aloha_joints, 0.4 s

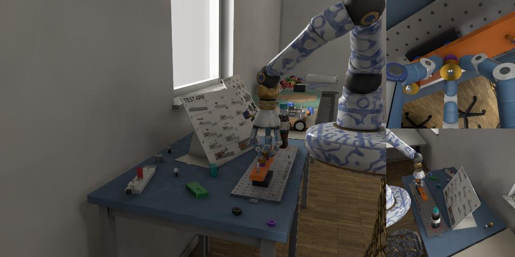R joints -89 51 -70 132 68 52 119, 344 176 105, 0 0 -100, -84 -55 0, 25, tips 0 -20 147, 18 10 146, -18 11 147. Torso joints 583. Base. Camera 154 1238 445, 38 -89 -24, -92 -39 -2
[-1.561, 0.889, -1.224, 2.306, 1.191, 0.909, 2.075, 0.17, 0.000, -0.020, 0.147, 0.018, 0.010, 0.146, -0.018, 0.011, 0.147, 0.583, 0.000, 0.000, 0.000]

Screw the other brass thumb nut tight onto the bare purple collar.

[-1.484, 0.759, -1.099, 2.301, 1.070, 0.774, 1.241, 0.22, 0.000, -0.023, 0.147, 0.020, 0.011, 0.146, -0.020, 0.013, 0.147, 0.584, 0.000, 0.000, 0.000]
